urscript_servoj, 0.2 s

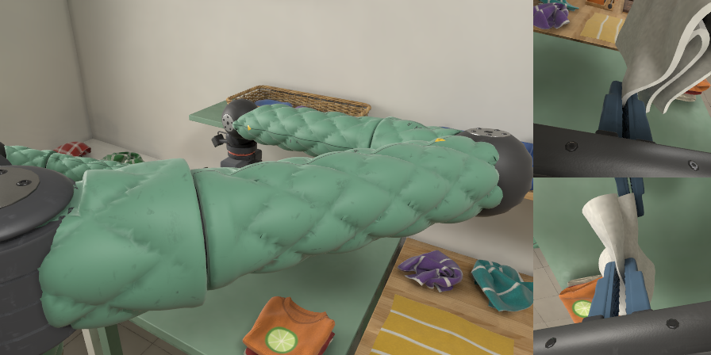R joints 89 40 -97 117 -95 83 -13, 666 -90 1060, 0 0 -100, 100 -1 0, 8. L joints 53 41 -78 104 131 -30 -77, 693 -46 961, -1 -97 -26, -100 1 0, 3. Torso joints 797. Base. Camera -31 -546 1558, 77 43 -46, 50 -87 3
servoj([1.5546, 0.7052, -1.6968, 2.0429, -1.6526, 1.4528, -0.2197]) # right
rq_move(236) # right
servoj([0.9293, 0.7219, -1.3660, 1.8133, 2.2837, -0.5199, -1.3356]) # left
rq_move(248) # left
set_torso([0.797])
set_base([0.000, 0.000, 0.0000])

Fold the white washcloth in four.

servoj([1.5882, 0.7056, -1.6734, 2.0402, -1.6086, 1.4813, -0.2305]) # right
rq_move(243) # right
servoj([0.9839, 0.7330, -1.3834, 1.8393, 2.2897, -0.5110, -1.2909]) # left
rq_move(254) # left
set_base([0.000, 0.000, 0.0001])
